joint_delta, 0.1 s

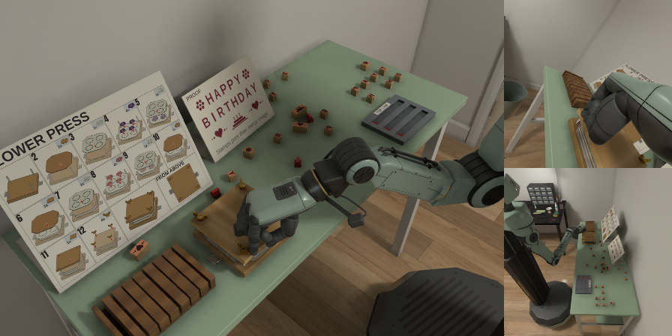R joints -71 12 107 -1 -61 2, 277 609 77, 12 36 -93, 34 86 38, 0, tips 28 53 96, 24 55 148, 8 53 89, -13 48 80. Torso joints 581. Base. Camera -181 922 823, 60 -41 -69, -57 -82 -1

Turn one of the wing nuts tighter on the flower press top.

R496507490496503504500t500500500i500501501m500500500r500500500 B500500500
